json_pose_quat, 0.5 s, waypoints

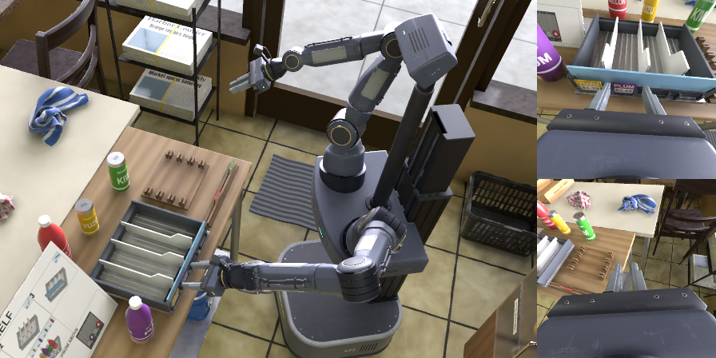R 416 -351 1078, 81 -12 -57, -15 -99 -1, 16. L 615 206 880, 75 -40 -53, -47 -88 1, 57. Base. Camera 656 1017 2383, -17 -59 -79, -98 18 8
{"right": {"position": [0.416, -0.351, 1.078], "rotation": [0.032, 0.884, -0.068, 0.461], "gripper": 0.016}, "left": {"position": [0.615, 0.206, 0.880], "rotation": [0.118, 0.850, -0.209, 0.469], "gripper": 0.057}, "base": [0.000, 0.000, 0.000]}

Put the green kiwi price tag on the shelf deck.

{"right": {"position": [0.416, -0.352, 1.078]}, "left": {"position": [0.524, 0.047, 0.902], "rotation": [0.120, 0.848, -0.208, 0.472]}}
